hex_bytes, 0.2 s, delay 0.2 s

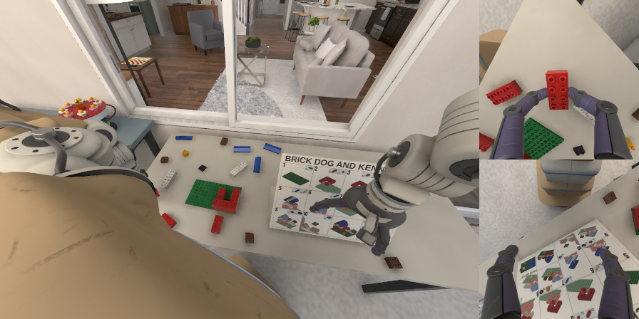R 249 396 134, 0 100 0, -74 0 67, 126, tips 0 -74 146, 0 74 147. L -365 579 328, 0 100 0, -54 0 84, 25, tips 0 19 145, 0 -22 146. Base. Head 42 48. Camera 639, 0 75 67, 100 0 0

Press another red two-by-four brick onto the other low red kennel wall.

8008008008008008000008008008008008008006016637C77FE80D655EBE800800800800800800800800800800800
